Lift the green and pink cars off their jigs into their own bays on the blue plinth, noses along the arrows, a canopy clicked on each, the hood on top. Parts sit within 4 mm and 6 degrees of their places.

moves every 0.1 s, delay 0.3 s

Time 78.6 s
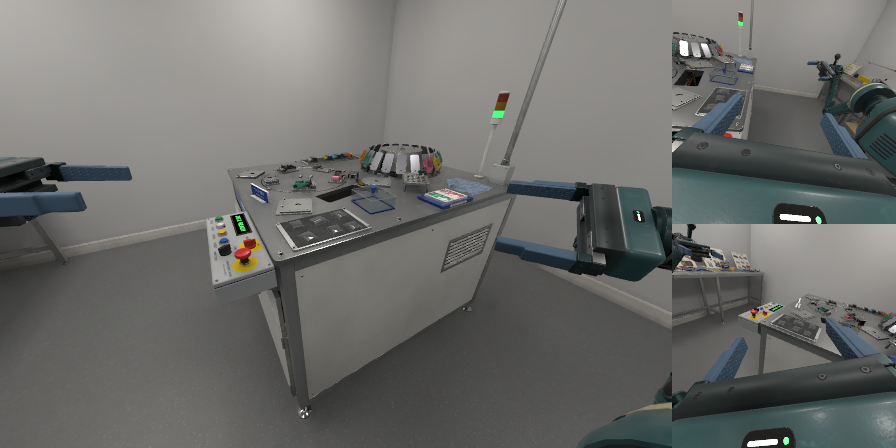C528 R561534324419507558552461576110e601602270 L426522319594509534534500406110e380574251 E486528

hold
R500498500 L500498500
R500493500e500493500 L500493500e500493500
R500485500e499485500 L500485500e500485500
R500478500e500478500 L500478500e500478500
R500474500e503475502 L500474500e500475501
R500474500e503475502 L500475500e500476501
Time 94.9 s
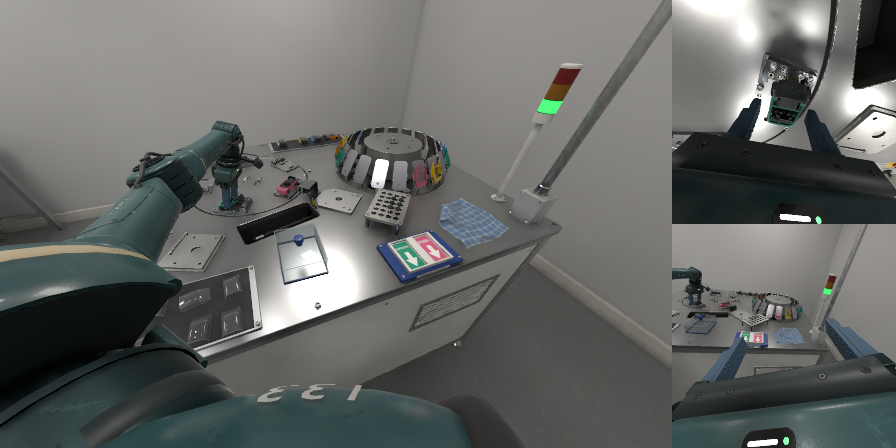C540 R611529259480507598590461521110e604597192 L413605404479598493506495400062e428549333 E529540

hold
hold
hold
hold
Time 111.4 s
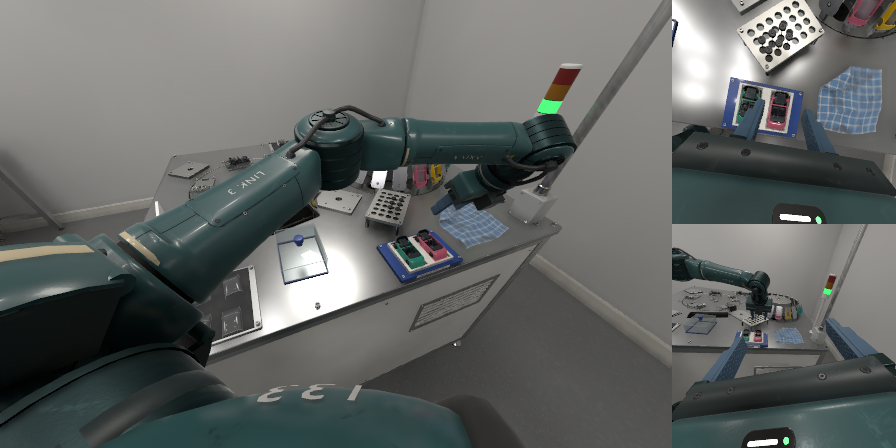C540 R611529259480507598590461521110e604597192 L564573355483587547594500534052e498527322 E529540

hold
hold
B500497505
B501492514
B503485524
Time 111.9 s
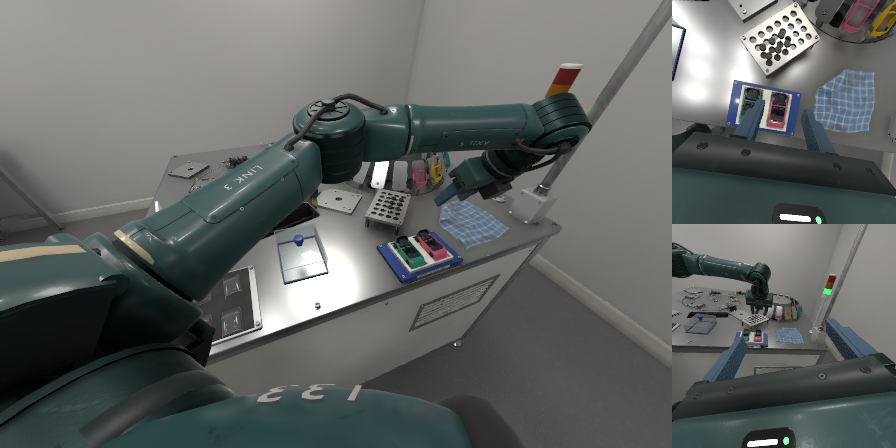C540 R611529259480507598590461521110e604597192 L564570355483587547594500534052e498526321 E529540

B504479533
B505474542
B506471549
B507467555
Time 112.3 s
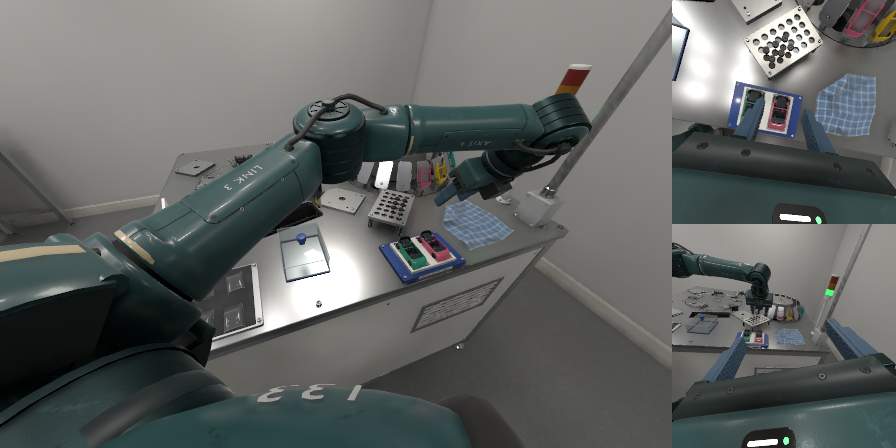C540 R611529259480507598590461521110e606597193 L564570355483587547594500534052e498526321 E529540

B507465558
B508463561
B508463561
B508464560
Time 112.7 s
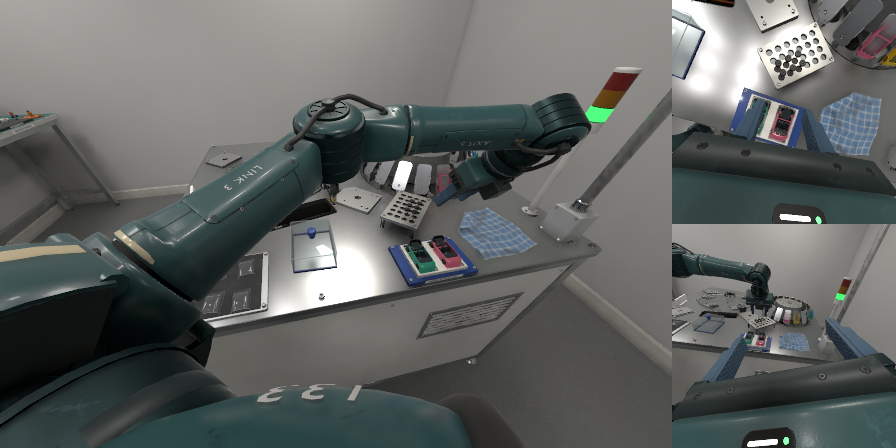C540 R611529259480507598590461521110e607597194 L564570355483587547594500534052e498526321 E529540

B507467556
B506470551
B505473545
B504478538
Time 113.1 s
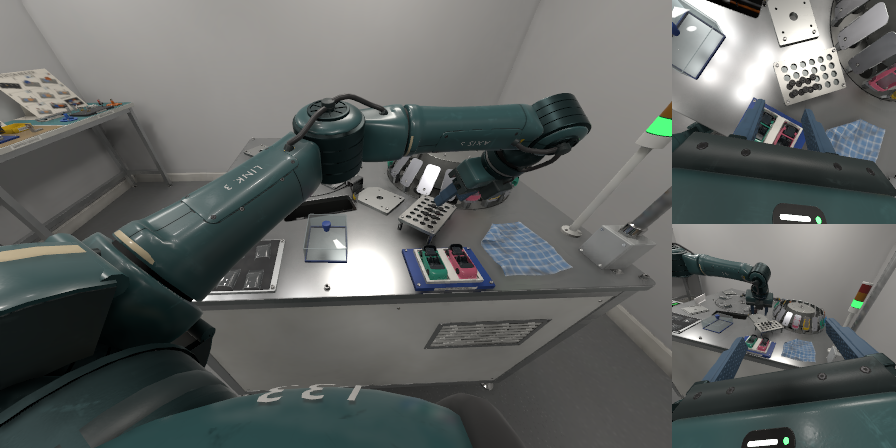C540 R611529259480507598590461521110e606597194 L564570355483587547594500534052e498526321 E529540

B503483529
B502489518
B501495508
hold
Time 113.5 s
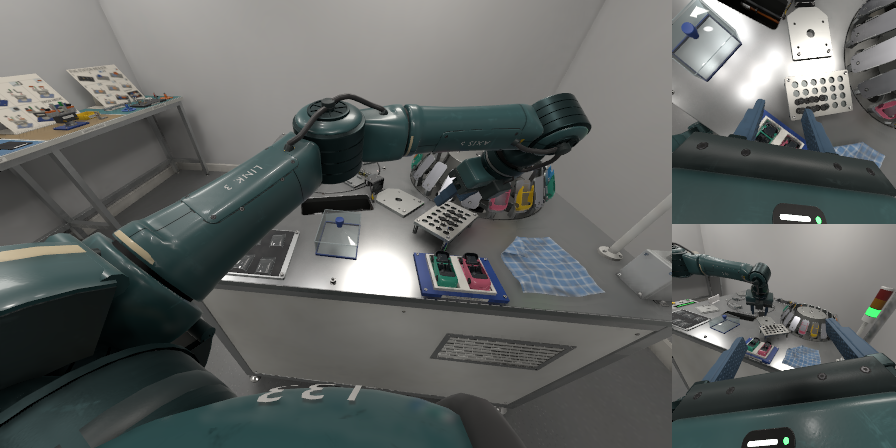C540 R611529259480507598590462521110e605597193 L564570355483587547594500534052e498526321 E529540

hold
hold
hold
L486502501500496500500
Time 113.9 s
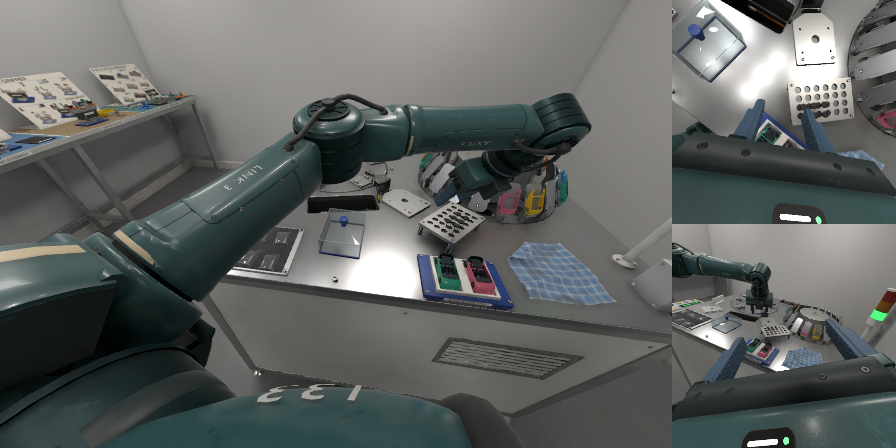C540 R611529259480507598590461521110e604597192 L564570355483587547594500534052e498526321 E529540

L470504503499492500500
L455506506499488499500
L448508507498486499500e457493521
L444508506498485499500e455484517
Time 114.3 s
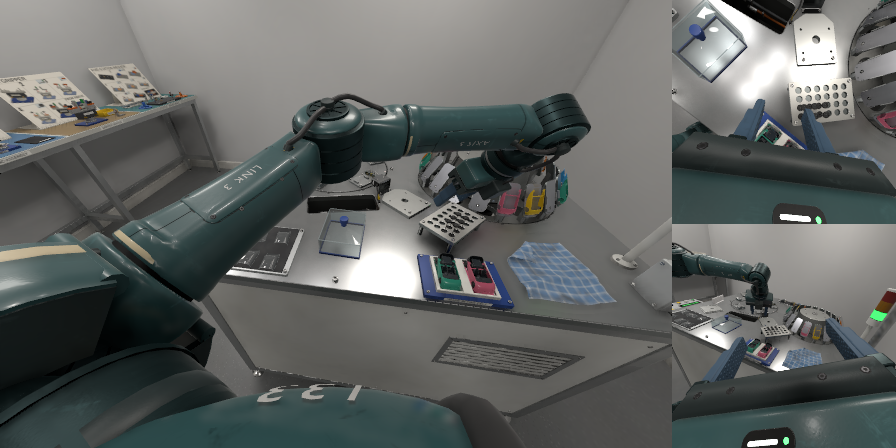C540 R611529259480507598590461521110e604597192 L560571355481587546593500537052e493526325 E529540

L442508506498484499500e454486514
L442508505498484499500e455489511
L442509506498484500500e455490508
L442508506498484500500e455495506
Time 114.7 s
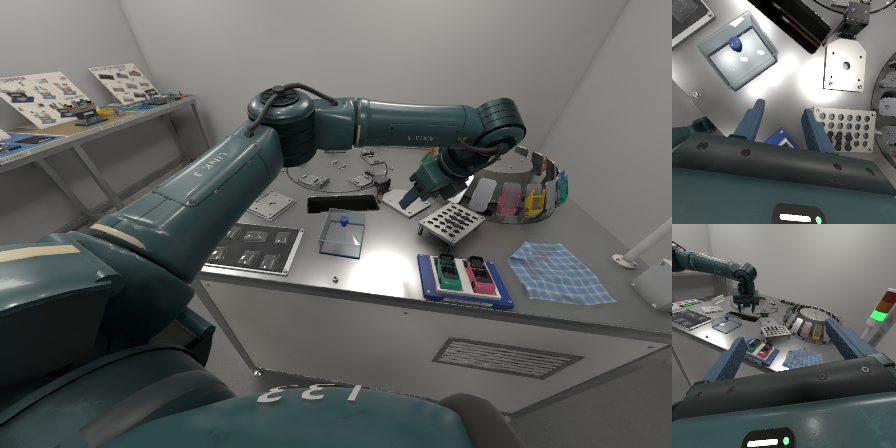C540 R611529259480507598590461521110e604597192 L539574357475588540584499555052e475522332 E529540

L443508505498484499500e454501505
L443508506499484499500
L444508506499484499500
L443508506499484499500
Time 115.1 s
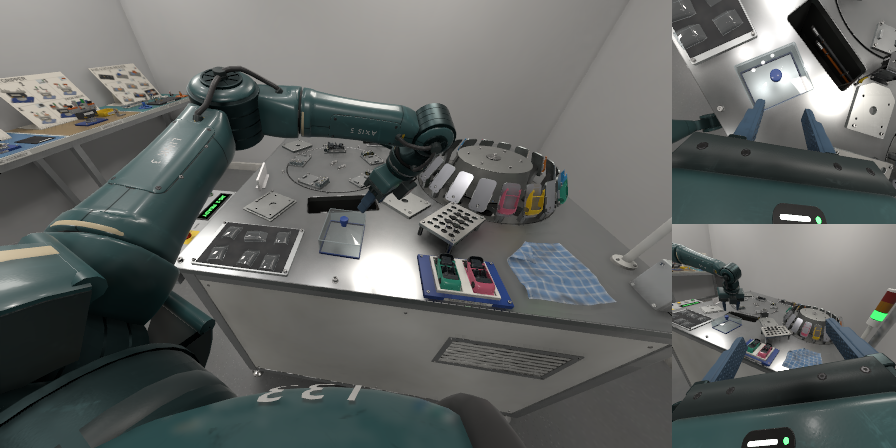C540 R611529259480507598590461521110e604597192 L514577360468589532569500572052e456520335 E529540

L444508505499484499500
L444508505499485499500
L444508506499485499500
L444508506499484499500
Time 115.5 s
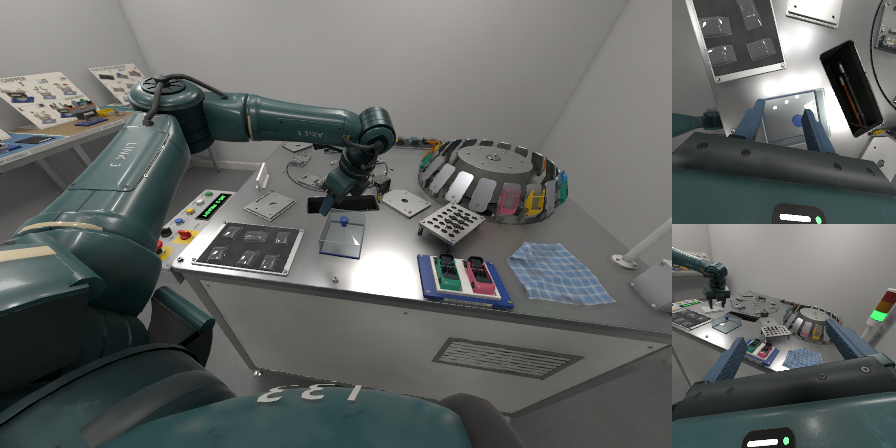C540 R611529259480507598590461521110e604598192 L488581362463590521548499587052e436523334 E529540

L445510505499484499500
L447516505499484498500e464510483
L450522505499484498500e468511483
L459526504500486499500e477511487
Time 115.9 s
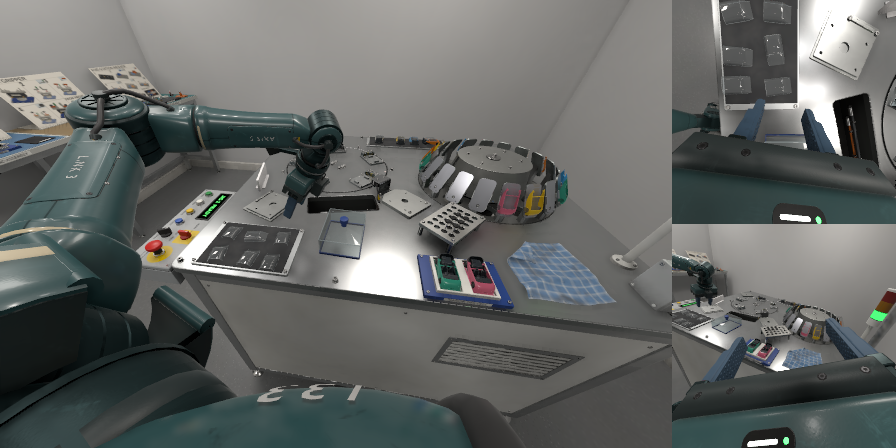C540 R611529259480507598590461521110e604598192 L468584364461591513530500595052e418528328 E529540

L469528503500488500500
L479523502500491500500
L487515501500494499500
L493508500
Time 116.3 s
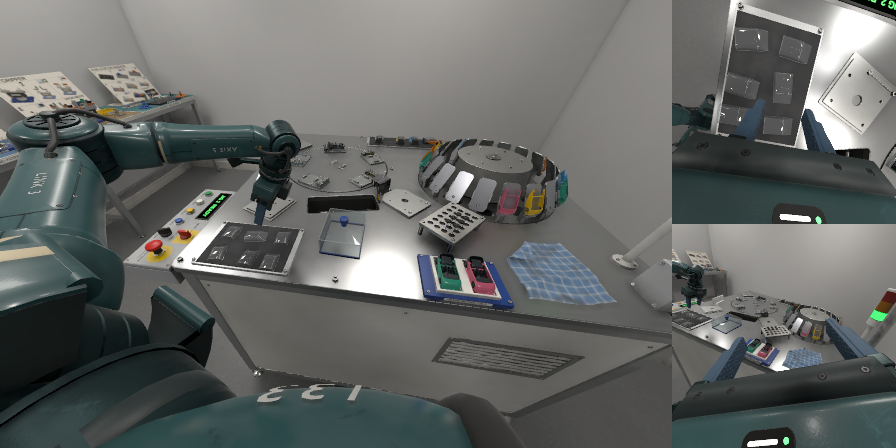C540 R611529259480507598590461521110e604597192 L447595366462592503507500600052e407532323 E529540

hold
hold
hold
hold
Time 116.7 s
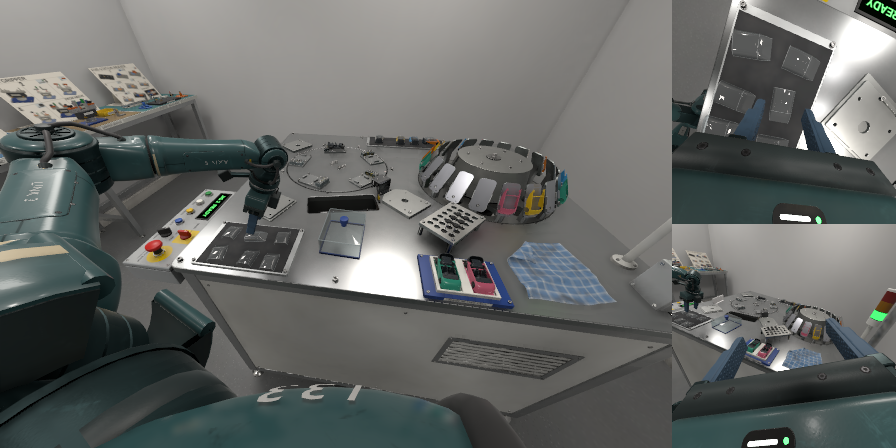C540 R611529259480507598590461521110e604597192 L444599366462593501502500600052e406534321 E529540

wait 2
L501507500
L501515500500499500500
L500519499
L500516500
L500513500
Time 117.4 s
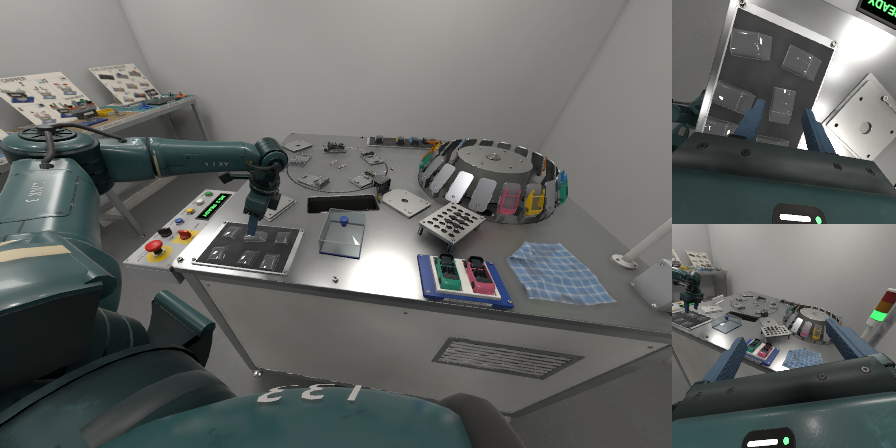C540 R611529259480507598590461521110e604597192 L444602366462593500501500600052e406534322 E529540

L500510500
L500506500
hold
hold
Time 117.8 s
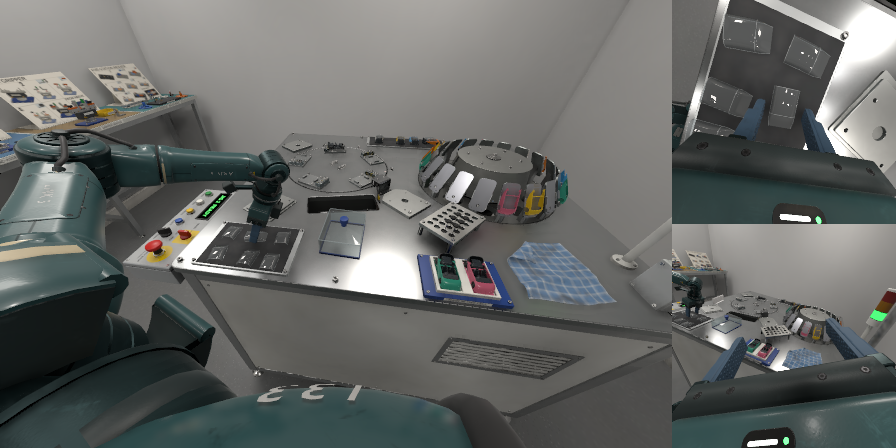C540 R611529259480507598590461521110e604597192 L444608366462593500501500600052e407536323 E529540

L500500500500499500478
hold
L500500500500500500500
hold
hold
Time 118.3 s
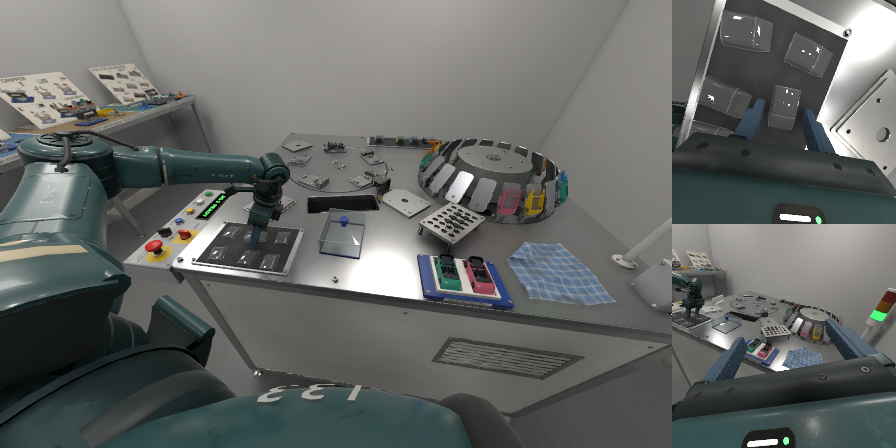C540 R611529259480507598590461521110e604597192 L444609366462593500500500600045e407536323 E529540

hold
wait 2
L501486499500501500500
L504471499500504500500
L511458498500510500500
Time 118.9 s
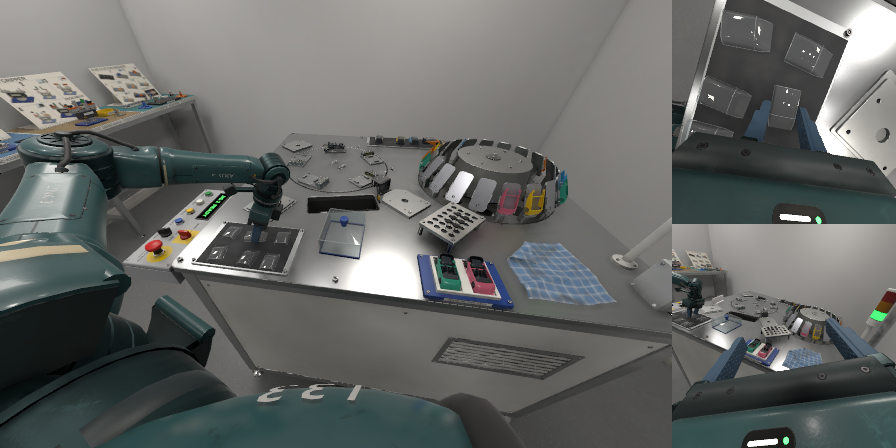C540 R611529259480507598590461521110e604597192 L444609366462593500501500600037e407536323 E529540

L518455496500516500500
L527461494500519500500e507485503
L536473491500520500500
L545486488499520501500
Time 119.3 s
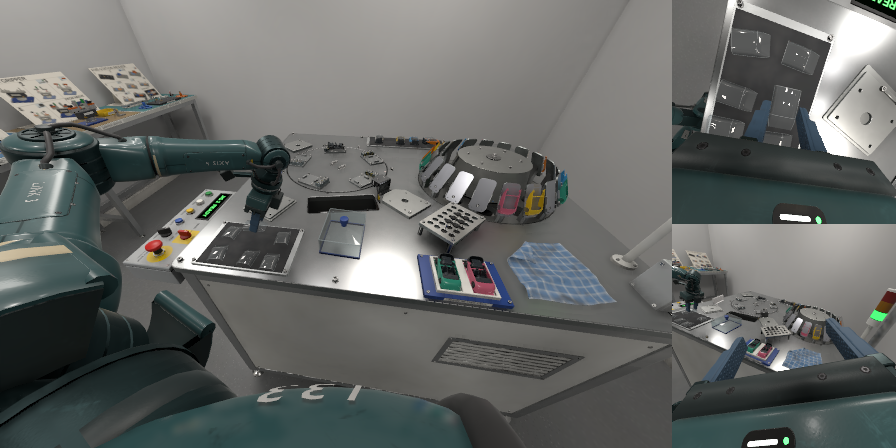C540 R611529259480507598590461521110e604597192 L448593365463593506514500599037e406533321 E529540

L551496486499520500500
L554500486500520500500
L555501485500519499500e536491516
L555500485500519499500e538489514
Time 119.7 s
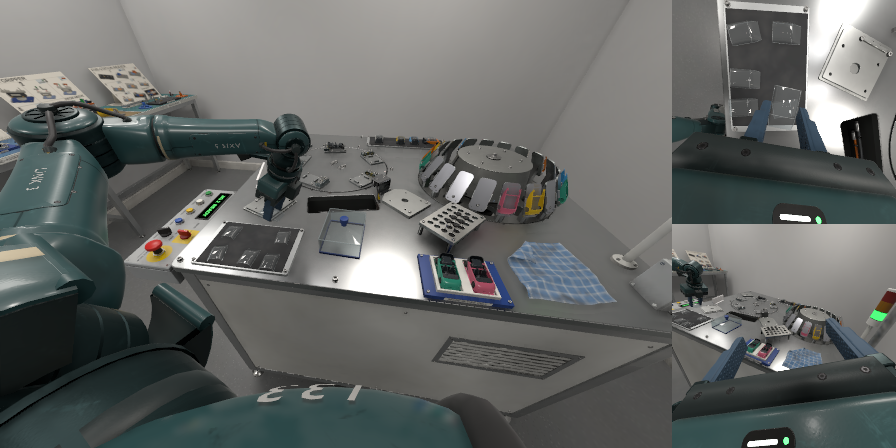C540 R611529259480507598590461521110e604597192 L465586361466593516542500591037e414528326 E529540

L555500485500520500500
L555500485500520500500
L555501485499519499500
L555500485499519499500
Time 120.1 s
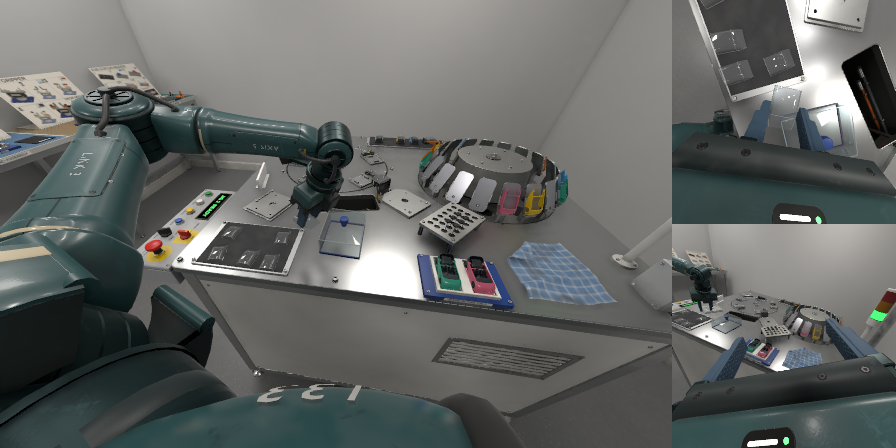C540 R611529259480507598590461521110e604597192 L491586354472592526568500573037e430524333 E529540

L555500485500520499500
L556500484500520500500
L555500484500520500500e546496498
L555500484500520499500
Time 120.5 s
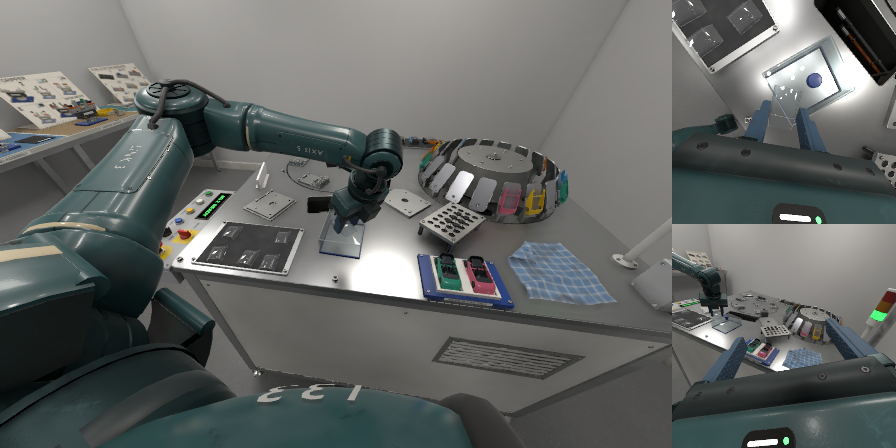C540 R611529259480507598590461521110e604597192 L511586348480593531584500554037e449523336 E529540

L555500485500520499500
L555500484500520499500
L555500484500520500500
L555501484500519500500
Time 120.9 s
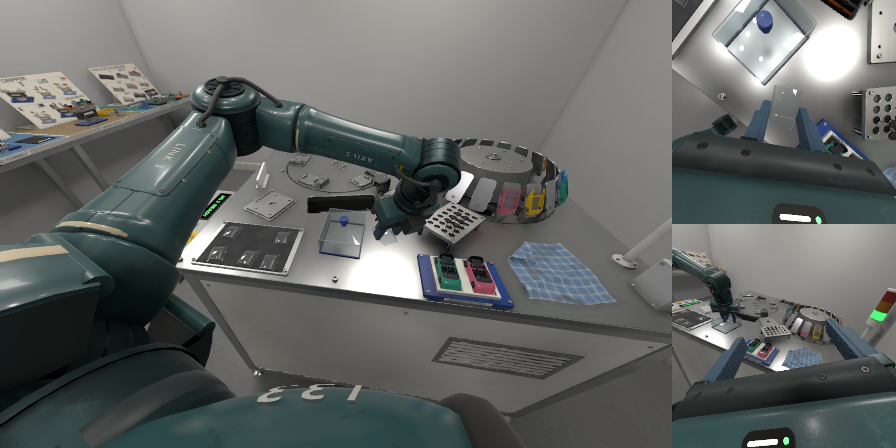C540 R611529259480507598590461521110e604597192 L534586342489593536596500528037e467523334 E529540

L552505485500519499500
L543515487500518499500
L531522491500515499500
L518523495500509500500
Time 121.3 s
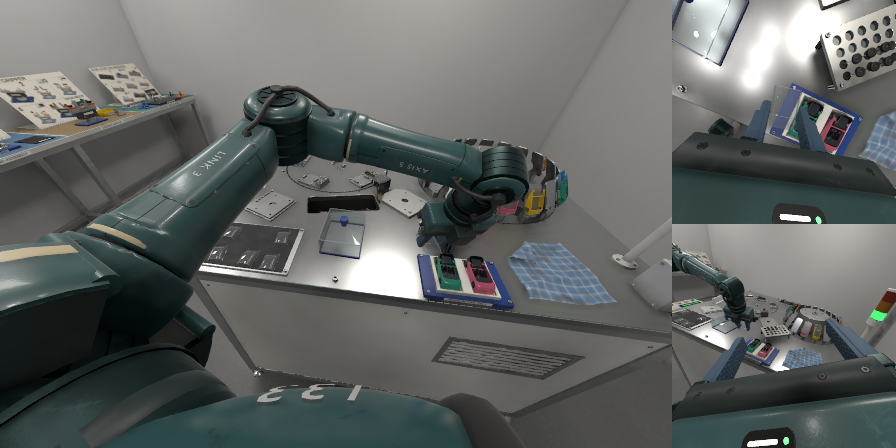C540 R611529259480507598590461521110e604597192 L559587334501593537600500497037e485525329 E529540

L508518499500504500500
L502511500
hold
hold
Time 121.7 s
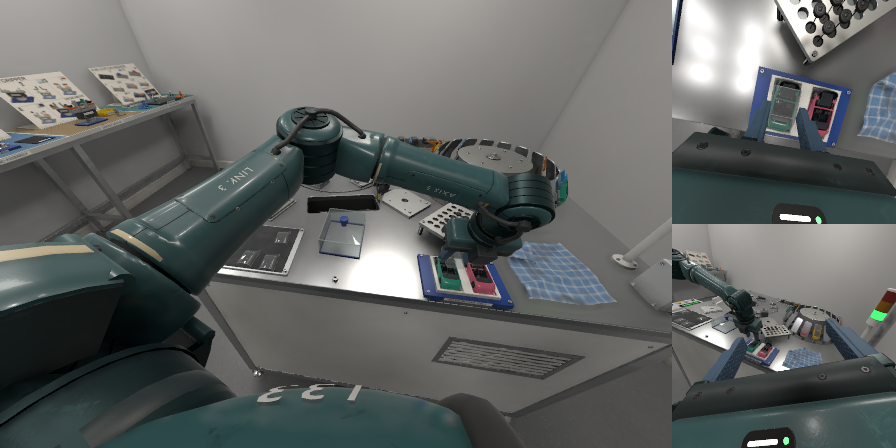C540 R611529259480507598590461521110e604597192 L566595332505593536599501485037e491530327 E529540

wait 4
L500509500500501499500
L501516500500503499500
L501517500
L501512500
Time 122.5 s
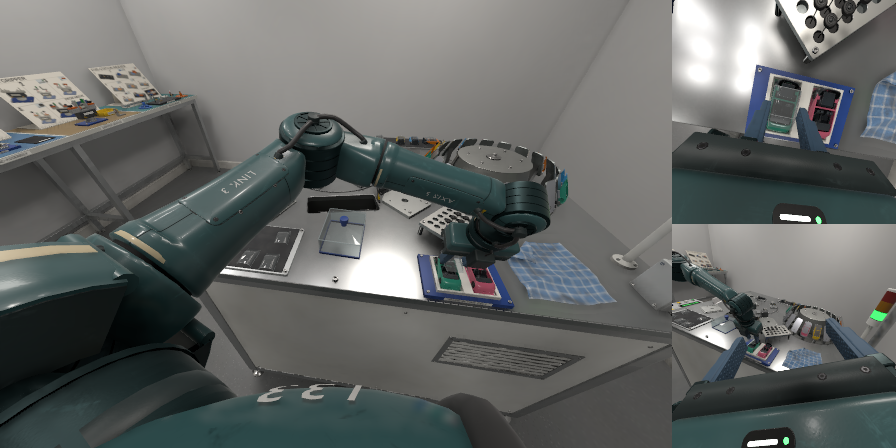C540 R611529259480507598590461521110e604597192 L566596332505593536599500485037e491531327 E529540

L500509500
L500507500
L500507500
hold
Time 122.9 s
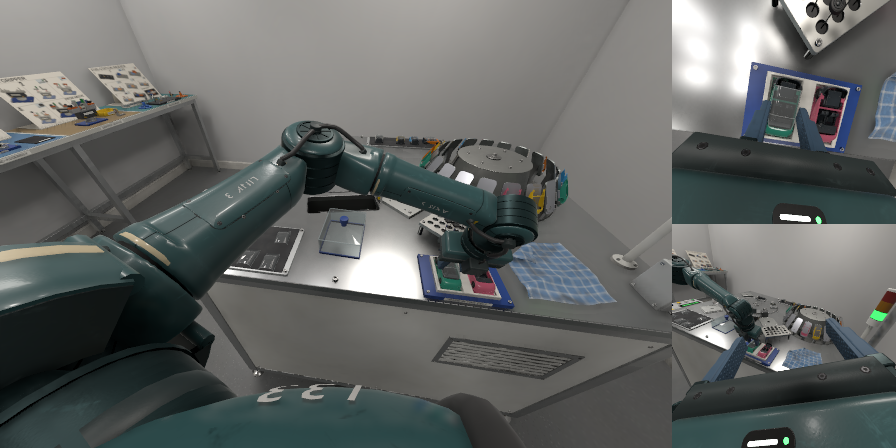C540 R611529259480507598590461521110e604597192 L567602333507593537598500483037e491534327 E529540

hold
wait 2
L500504500
L500501500
L500496500
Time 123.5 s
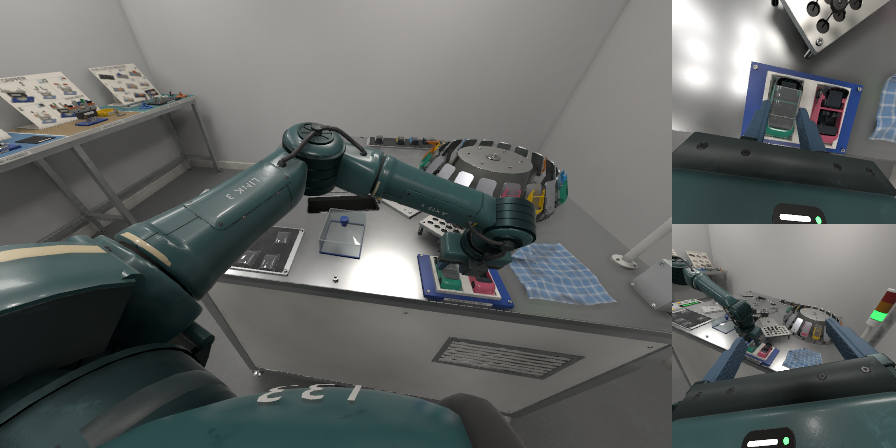C540 R611529259480507598590461521110e604597193 L567602333507593537599499483037e492534327 E529540

L500493500
L500493500
hold
hold
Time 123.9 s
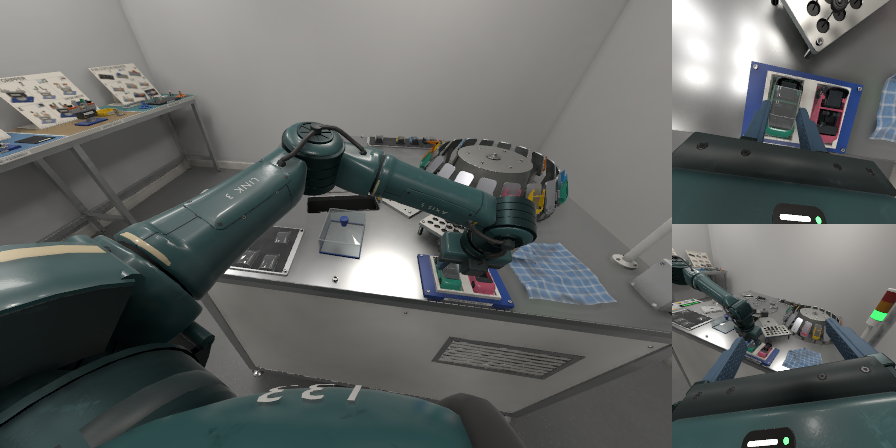C540 R611529259480507598590461521110e604597192 L567601332507593536598500483037e491533327 E529540

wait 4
L500502500
L500505500
L500506500
L500505500500500500513
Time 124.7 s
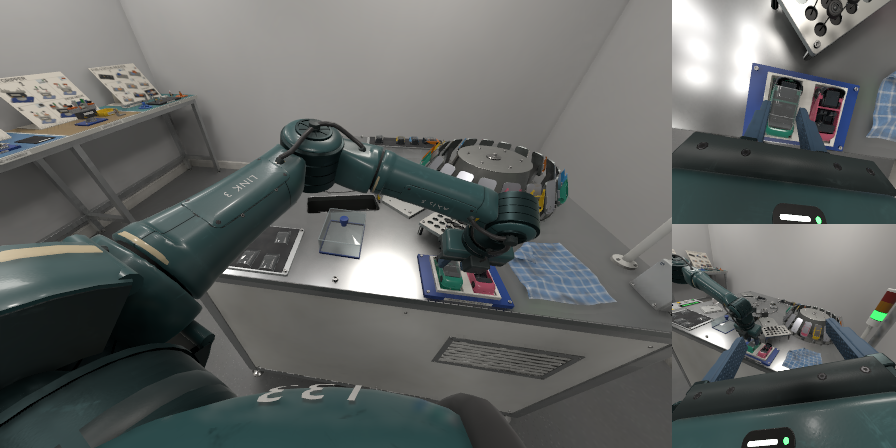C540 R611529259480507598590461521110e604597192 L567600332507593536598500483037e491533327 E529540

L500503500
hold
hold
hold
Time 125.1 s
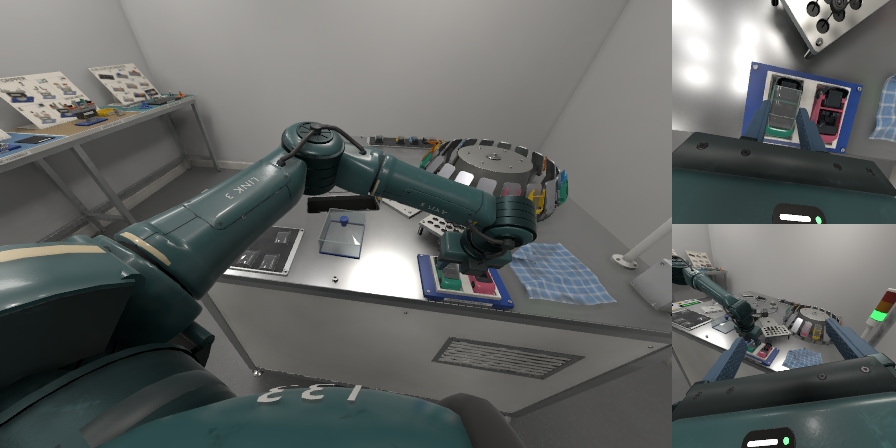C540 R611529259480507598590461521110e604597192 L567602332507593536598500483046e491534327 E529540

hold
L499487500
L497473500500502500500e494480501
L489461502500506500500e482475506
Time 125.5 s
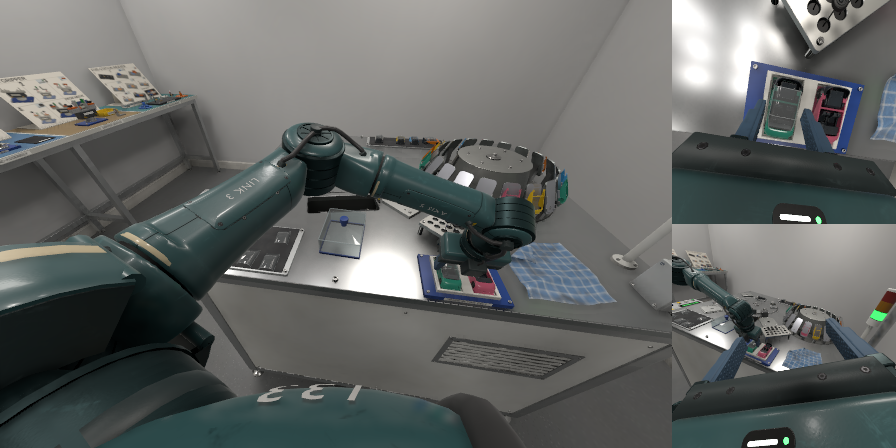C540 R611529259480507598590461521110e604597192 L567603332507593536598500483050e491534327 E529540

L478460503500510501500e469477511
L463473506500513501500e455484516
L452488507500513500500e445489517
L447498507499513500500
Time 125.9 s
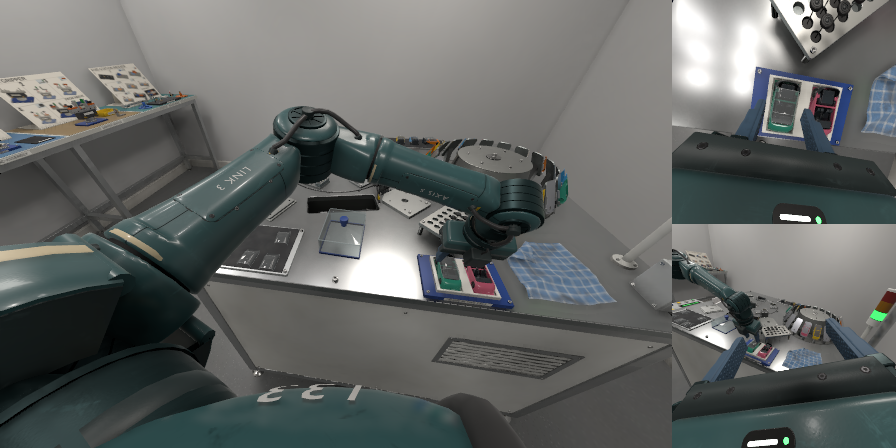C540 R611529259480507598590461521110e604597192 L563591333509593536597500477050e484526330 E529540

L446501507499513501500
L446502508500513501500
L446501508500512500500
L446501507499512500500
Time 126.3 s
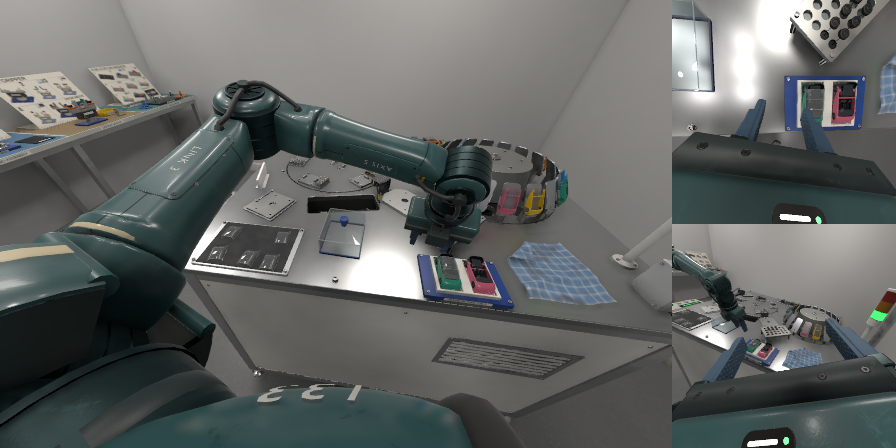C540 R611529259480507598590461521110e604597192 L544586335516593534591499459050e460523335 E529540

L447501507499513501500e436504489
L446500507500513501500
L446500506500512500500
L446501506500512500500
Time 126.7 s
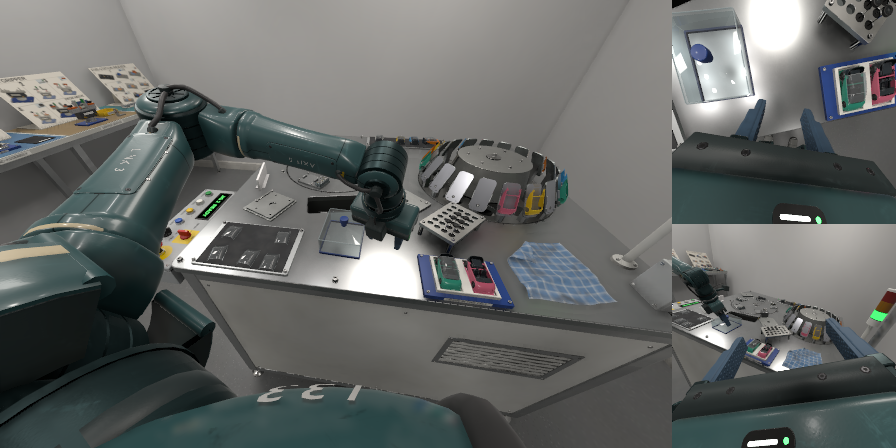C540 R611529259480507598590461521110e604597192 L522586338522593530582499443050e433525334 E529540

L447501507500512501500
L447500507500513501500
L447500507499513501500
L446500507500513500500
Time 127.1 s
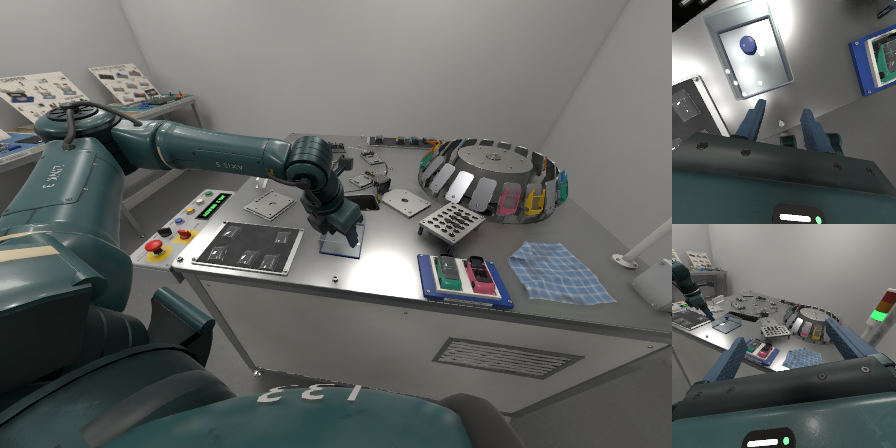C540 R611529259480507598590461521110e604597192 L499586341527593526571500429050e407531322 E529540

L446500507500513500500
L445500507500513501500
L446500507500513501500
L446501507500513501500e482518461
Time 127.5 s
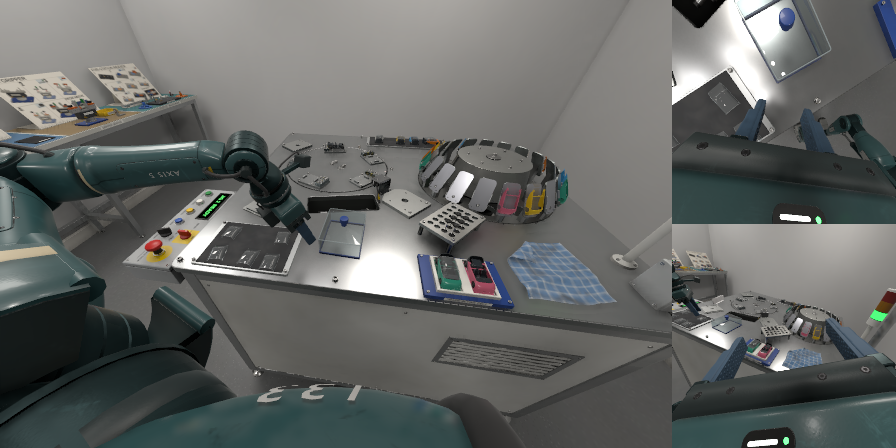C540 R611529259480507598590461521110e604597192 L477586344532592521556500417050e388539303 E529540

L446501506499513500500
L447501506499513500500
L446503506500513501500
L448510506500513501500
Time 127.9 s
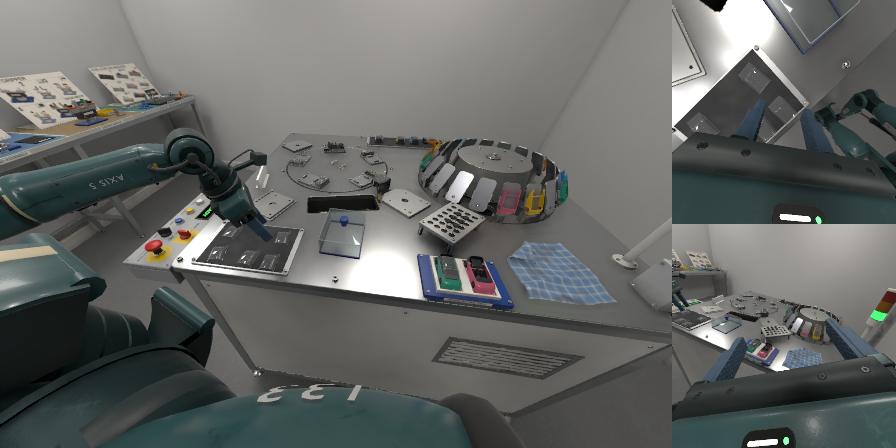C540 R611529259480507598590461521110e604597192 L454586347535593515540500408050e380546286 E529540

L451518506500513501500
L460524505500512500500e499505493
L469526503500510500500e500505497
L480521502500508501500
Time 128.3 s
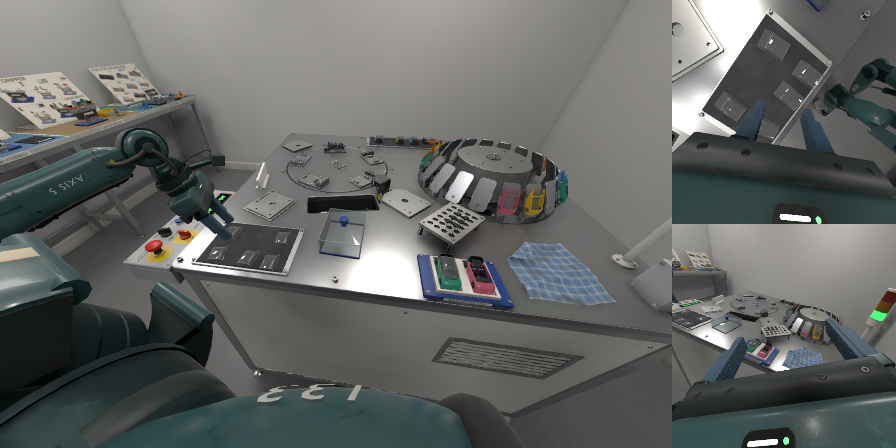C540 R611529259480507598590461521110e604597192 L432588349537593508523500403050e378548278 E529540

L487515501500505501500
L494508501
hold
hold
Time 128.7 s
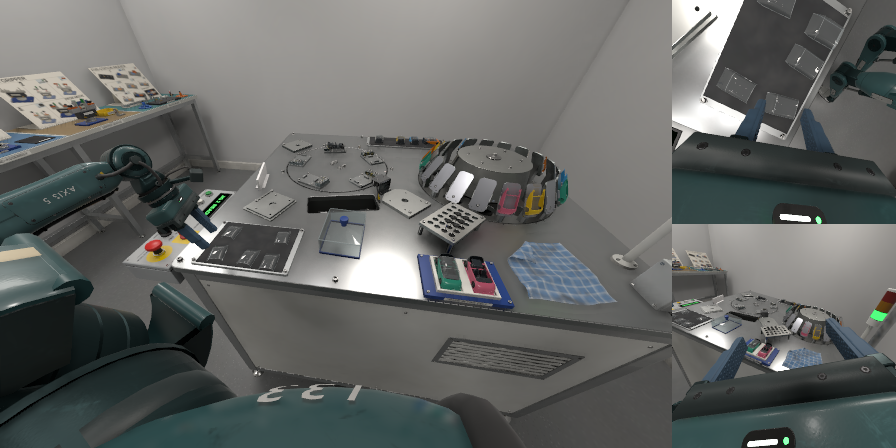C540 R611529259480507598590461521110e604597192 L421598351537593503509500400050e378549277 E529540

hold
hold
hold
hold
L501487500500502500500
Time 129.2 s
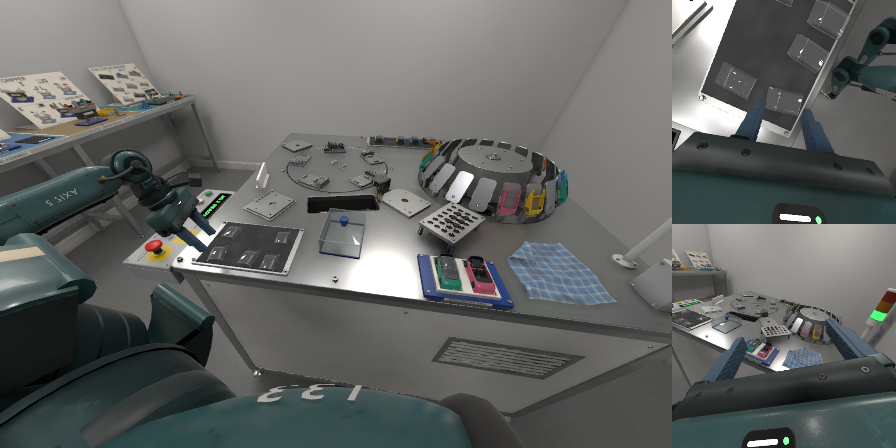C540 R611529259480507598590461521110e604597192 L420599351537593503509500400050e378549277 E529540

L502474500500504500500
L504471501500510500500
L507476502500515500500
L512483503500518500500
L515489504500519500500
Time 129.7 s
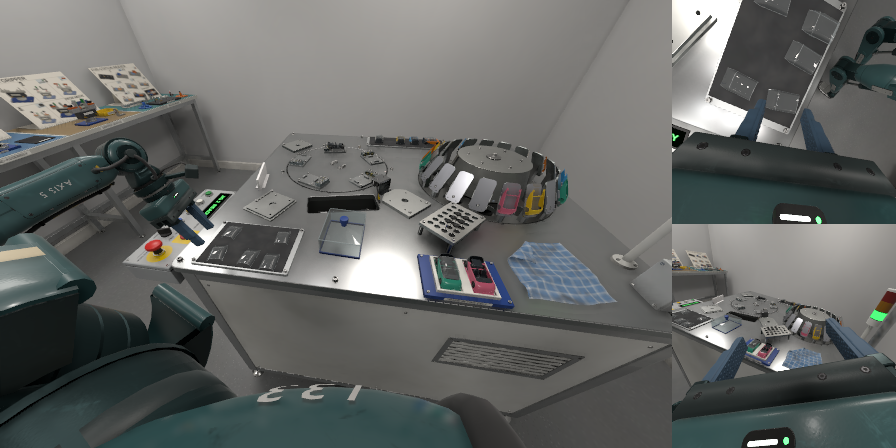C540 R611529259480507598590461521110e604597192 L420591351537593501502500400050e378548279 E529540

L518495505500519500500
L520499507500519500500
L522500507499519500500
L522500507500519500500
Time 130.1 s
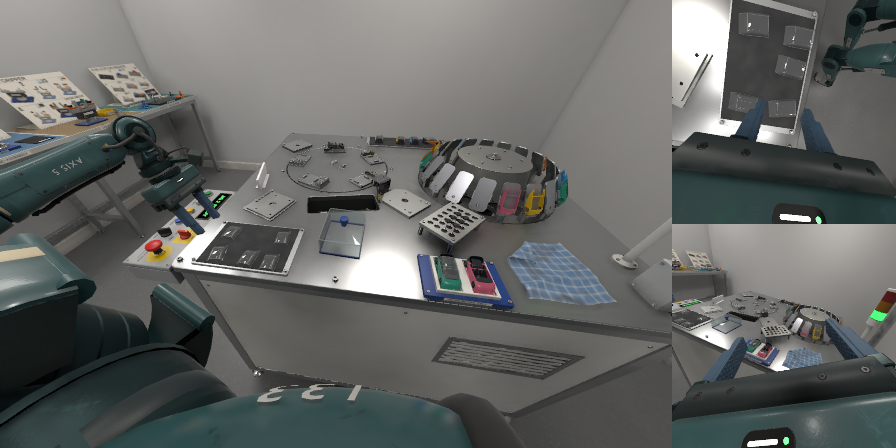C540 R611529259480507598590461521110e604597192 L426586352536593491475500403050e380545287 E529540

L522500507500519500500
L521500507500519500500
L521500507500519500500
L521500507500519499500
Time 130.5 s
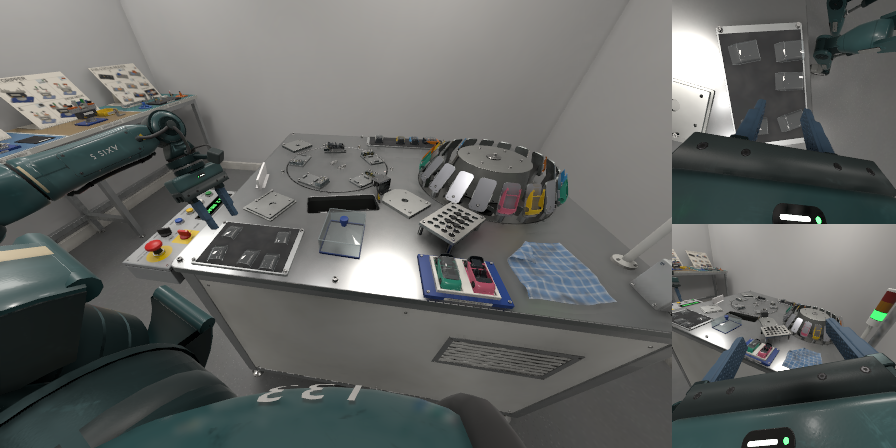C540 R611529259480507598590461521110e604597192 L435586355532593481450500414050e385541298 E529540

L521500507500519499500
L521500508500518500500e520490523
L521500508500518500500e521489523
L520501507500519500500e521490521
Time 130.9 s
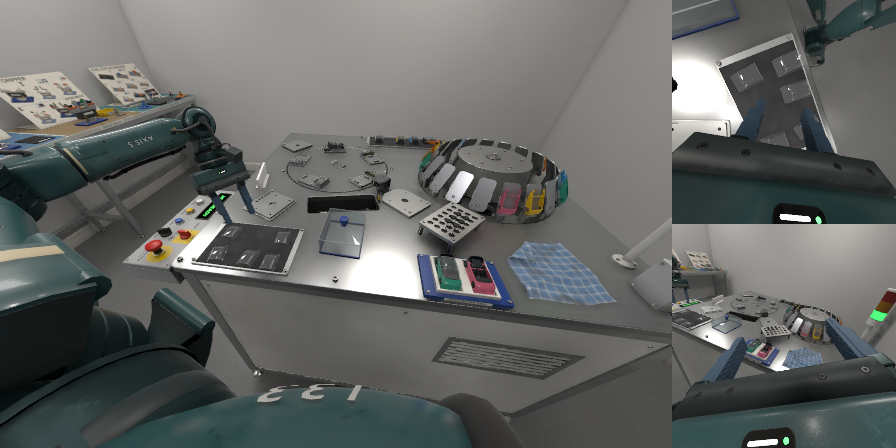C540 R611529259480507598590461521110e604597192 L444586358526593473428500431050e392538308 E529540

L518505506500519500500
L517508507500519500500
L515511506500519500500
L514514505500519500500
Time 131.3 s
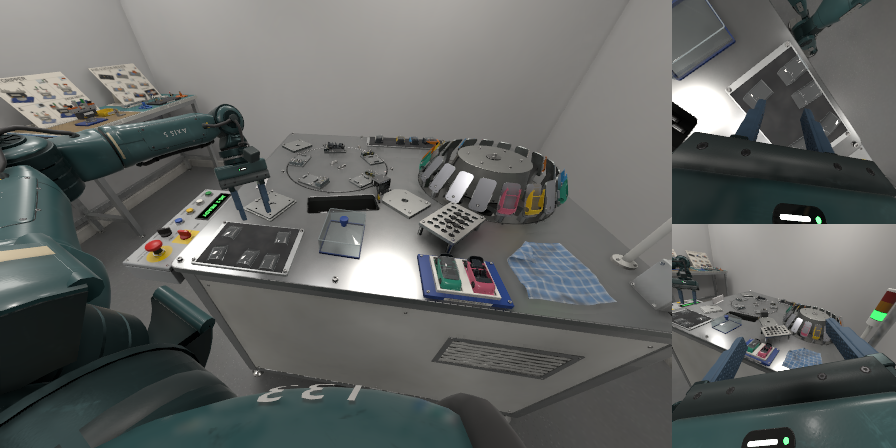C540 R611529259480507598590461521110e604597192 L453587362517593466410500456050e401534317 E529540

L512517505500519500500
L512518506500518500500
L511517505500516500500
L509514504501514500500
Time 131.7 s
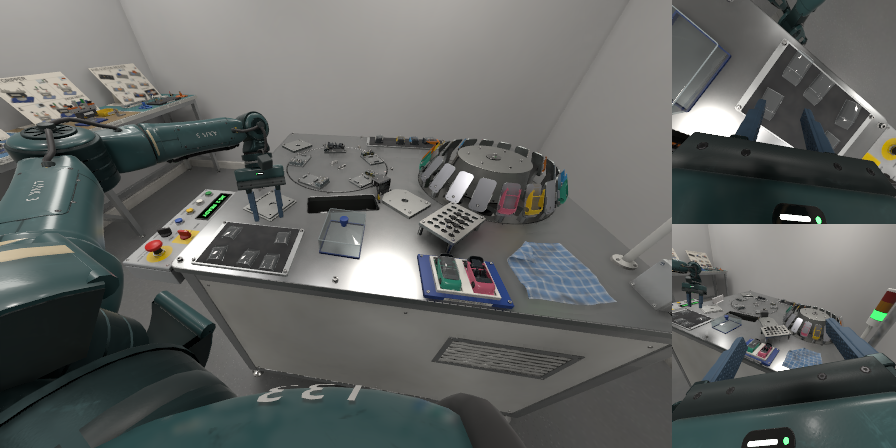C540 R611529259480507598590461521110e604597192 L458592364508593463402500479050e409534324 E529540

L506510503501510500500
L504506502500507500500
L502503501
hold
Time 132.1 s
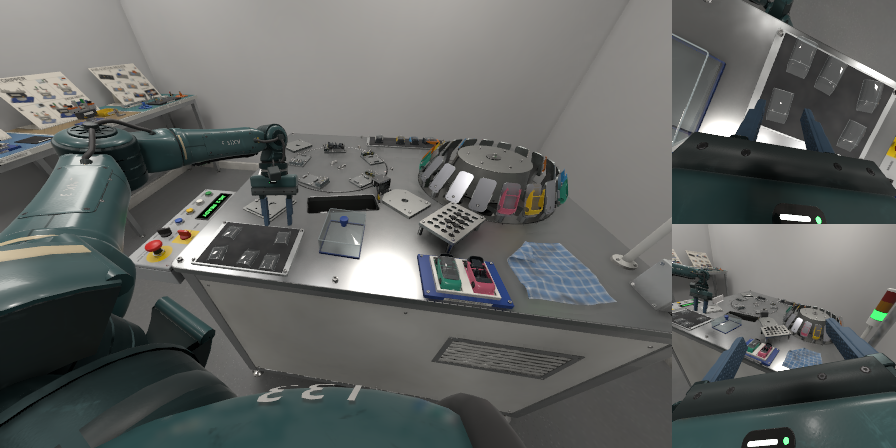C540 R611529259480507598590461521110e604597192 L462598365500593463400500499050e416535328 E529540

hold
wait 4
L500507499
L500515499500501500500
L500519499
